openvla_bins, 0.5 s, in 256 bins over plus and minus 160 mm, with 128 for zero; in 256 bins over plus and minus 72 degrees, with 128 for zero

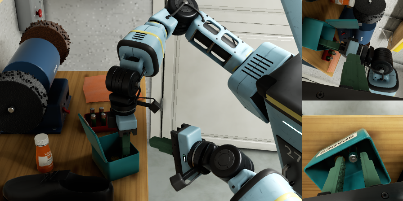R -75 130 1149, -2 87 50, 25 49 -84, 27. L 11 98 952, -72 -16 68, -14 -92 -36, 0. Camera 758, 2 -87 -50

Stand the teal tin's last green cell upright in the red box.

127 142 136 127 128 128 63 128 128 128 128 128 128 1
